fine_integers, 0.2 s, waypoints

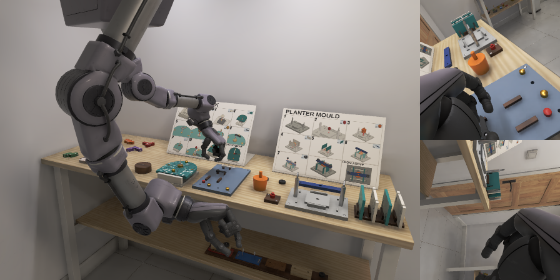R 117 -318 51, 6 -75 -66, 96 -14 25, 11, tips 15 28 124, 22 65 125, 5 43 74, -11 40 66, -27 38 59. L 438 109 75, -19 -3 -98, -39 92 5, 14, tips 15 -26 108, 23 -66 109, 5 -44 74, -11 -40 66, -27 -38 59. Base. Camera -354 -743 511, 65 71 -28, 74 -67 2
11722,-31785,5102,18713,14415,-5787,1148,1511,2761,12437,2205,6484,12544,500,4334,7416,-1131,4011,6594,-2714,3804,5902,43766,10877,7539,5862,-28870,-108,1382,1517,-2617,10836,2267,-6647,10949,500,-4351,7410,-1127,-3971,6619,-2707,-3771,5938,0,0,0

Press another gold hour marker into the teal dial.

11698,-31817,5105,18704,14401,-5805,1130,1495,2743,12427,2214,6471,12609,500,4335,7427,-1134,4019,6595,-2740,3788,5865,43747,10876,7541,5876,-28879,-78,1395,1523,-2597,10838,2219,-6658,10944,500,-4352,7421,-1159,-4022,6553,-2714,-3768,5946,-957,-1075,-1055
